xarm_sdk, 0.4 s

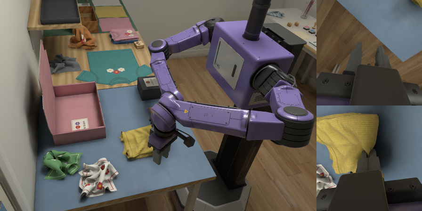R 458 75 39, 29 0 -96, -96 2 -29, 5. L 513 293 179, 1 0 -100, -85 -52 0, 30. Base. Camera 750 825 896, -28 -71 -64, -95 31 7
right.set_servo_cartesian([458.2, 74.9, 39.0, -163.0, 0.1, -91.2])
right.set_gripper_position(41)
left.set_servo_cartesian([512.6, 292.7, 178.5, -179.8, -0.3, -58.4])
left.set_gripper_position(269)
base.move(0.0, 0.0, 0.0)

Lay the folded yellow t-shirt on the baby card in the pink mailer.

right.set_servo_cartesian([475.3, 74.4, 90.9, -163.0, 0.0, -91.3])
right.set_gripper_position(0)
left.set_servo_cartesian([512.2, 292.5, 178.9, -179.8, -0.3, -58.4])
